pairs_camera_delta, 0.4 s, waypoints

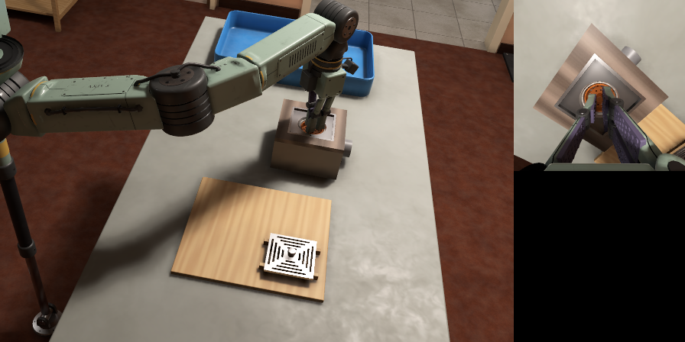R 126 -111 1251, -11 74 67, 50 62 -60, 9. Base. Camera 834, 10 -74 -67

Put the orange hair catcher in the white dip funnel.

position x=+0 y=+0 z=+1 grip=+15 | base forward=+0 left=+0 turn_left=+0.0
